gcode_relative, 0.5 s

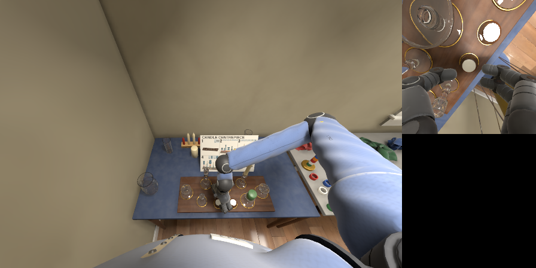R 397 -120 92, 0 0 -100, -88 -48 0, 47, tips 0 -36 159, 15 34 160, -15 34 160. Base. Camera 136 -7 985, 68 0 -74, -1 -100 0

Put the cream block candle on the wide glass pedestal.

G91 G1 X0.4 Y0.0 Z2.8 A0.0 B0.0 C0.0 S56.0
M100 (thumb) 0.0 -6.3 7.0
M100 (index) 0.0 6.9 7.1
M100 (middle) 0.0 6.7 7.2
